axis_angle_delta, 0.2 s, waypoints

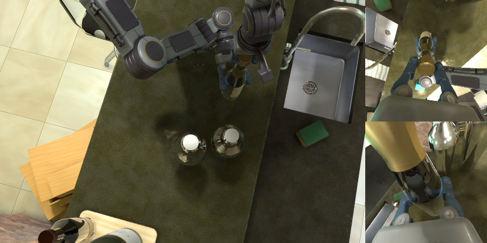R 334 95 138, 94 1 -35, 1 -100 0, 58. L 330 95 307, -1 -1 -100, -26 -96 1, 32. Base. Camera 615 -120 1053, -22 4 -97, 25 97 -1

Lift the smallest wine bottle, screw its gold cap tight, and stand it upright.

right position: 0.0 0.0 0.1; gripper: 5.0
left position: 0.0 0.0 -0.8; rotation: 0.00 -0.01 -1.00 0.6; gripper: 0.0
base: 0.0 0.0 0.0
